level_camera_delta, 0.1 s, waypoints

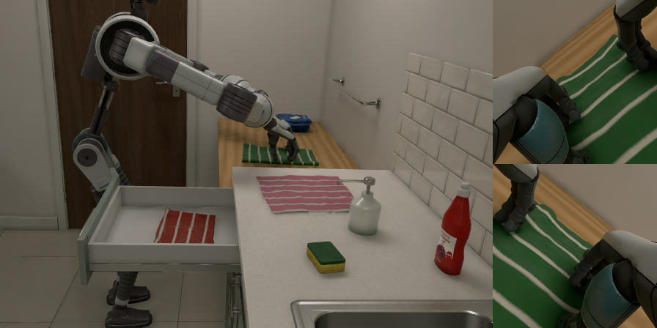R 201 673 2036, 3 100 0, 98 -3 18, 48, tips 21 24 154, 30 92 155, 6 92 155. L 199 672 2206, 3 100 -1, -99 3 13, 48, tips 21 -24 154, 30 -92 155, 6 -92 155. Base. Camera 1503, 2 33 94, 100 -5 0

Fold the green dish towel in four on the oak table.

R500506499500499500499t500500500m500500500 L499505500500500500501t500500500m500500500 B499500500
